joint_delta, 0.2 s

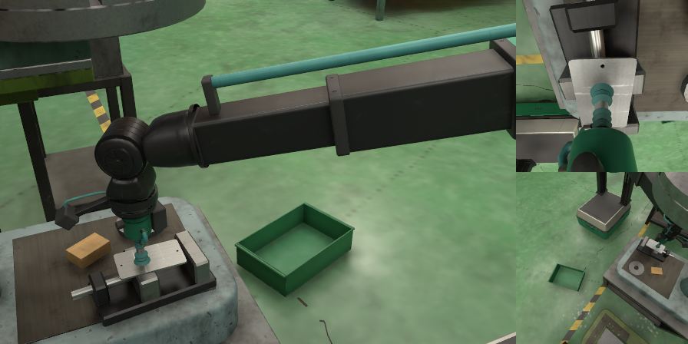R joints -63 78 182 151 0 -78 141, 408 712 522, 0 0 -100, 98 21 0, 0. Torso joints 378. Camera -225 797 1042, 79 -34 -51, -40 -92 0

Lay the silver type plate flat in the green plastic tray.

R501505500500500495499500
